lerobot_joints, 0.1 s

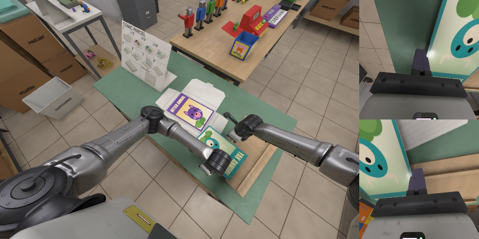R joints 92 22 -126 89 -87 50 -9, 537 -109 889, 2 7 -100, 97 -26 0, 0. L joints 54 9 -89 109 -126 101 173, 333 -54 889, 2 6 -100, 97 -26 0, 0. Torso joints 399. Base. Camera 213 32 1527, 37 22 -90, 52 -86 0
{"right_j1.pos": 91.7, "right_j2.pos": 22.0, "right_j3.pos": -126.2, "right_j4.pos": 89.3, "right_j5.pos": -86.7, "right_j6.pos": 50.3, "right_j7.pos": -9.3, "right_grip.pos": 0, "left_j1.pos": 54.5, "left_j2.pos": 8.9, "left_j3.pos": -88.6, "left_j4.pos": 108.9, "left_j5.pos": -125.5, "left_j6.pos": 100.6, "left_j7.pos": 172.5, "left_grip.pos": 0, "t1.pos": 399.5, "forward.pos": 0.0, "left.pos": 0.0, "turn_left.pos": 0.0}

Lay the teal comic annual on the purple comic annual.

{"right_j1.pos": 90.2, "right_j2.pos": 20.4, "right_j3.pos": -126.3, "right_j4.pos": 87.8, "right_j5.pos": -87.4, "right_j6.pos": 49.7, "right_j7.pos": -8.6, "right_grip.pos": 1, "left_j1.pos": 54.0, "left_j2.pos": 10.1, "left_j3.pos": -89.2, "left_j4.pos": 107.9, "left_j5.pos": -126.4, "left_j6.pos": 99.0, "left_j7.pos": 171.0, "left_grip.pos": 0, "t1.pos": 399.5, "forward.pos": 0.0, "left.pos": -0.1, "turn_left.pos": 0.0}
